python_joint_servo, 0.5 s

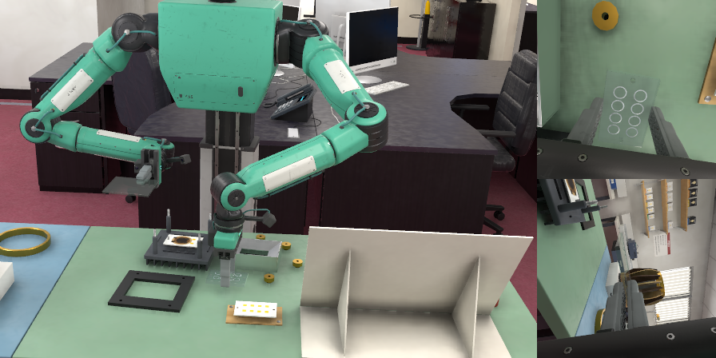R joints 11 48 -98 130 -85 -95 8, 301 -170 125, 100 0 0, 0 1 100, 4. L joints 70 28 -96 83 -107 73 -31, 612 130 29, 0 0 -100, 100 0 0, 55. Torso joints 781. Base. Camera 2004 375 805, -93 -11 -35, -13 99 4
right.servo_j([0.189, 0.829, -1.718, 2.264, -1.479, -1.656, 0.142])
right.gripper.move(0.004)
left.servo_j([1.215, 0.491, -1.671, 1.452, -1.859, 1.273, -0.547])
left.gripper.move(0.055)
torso.move(0.781)
base.move(0.000, 0.000, 0.000)

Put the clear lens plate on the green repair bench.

right.servo_j([0.190, 0.829, -1.718, 2.263, -1.480, -1.656, 0.143])
right.gripper.move(0.000)
left.servo_j([1.192, 0.482, -1.679, 1.421, -1.874, 1.245, -0.559])
left.gripper.move(0.045)
